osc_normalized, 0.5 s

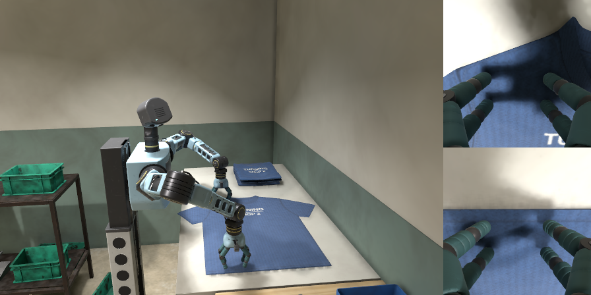R 378 -313 26, 0 0 -100, -100 0 0, 58, tips 19 -37 131, 19 37 131, -19 37 131, -19 -37 131. L 378 273 25, 0 -1 -100, 100 0 0, 58, tips 19 37 131, 19 -37 131, -19 -38 131, -19 37 131. Base. Camera 244 -1409 801, 8 96 -27, 100 -9 -2

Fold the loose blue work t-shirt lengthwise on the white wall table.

[0.000, 0.000, -0.027, 0.000, 0.000, 0.000, -0.05, 0.000, 0.000, 0.000, 0.000, 0.000, 0.000, 0.000, 0.000, 0.000, 0.000, 0.000, 0.000, -0.001, 0.000, -0.018, 0.000, 0.000, 0.000, -0.02, 0.000, 0.000, 0.000, 0.000, 0.000, 0.000, 0.000, 0.000, 0.000, 0.000, 0.000, 0.000, 0.000, 0.000, 0.000]
